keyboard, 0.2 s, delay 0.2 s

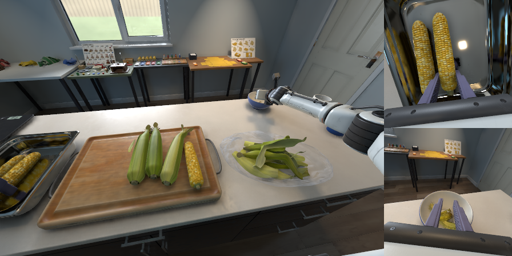R 416 376 725, 20 45 87, 97 0 -23, 30. L -611 434 188, 0 100 0, 99 0 11, 42. Base. Head -12 41. Camera 455, 0 66 75, 100 0 0

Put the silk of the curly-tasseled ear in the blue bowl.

L> z15
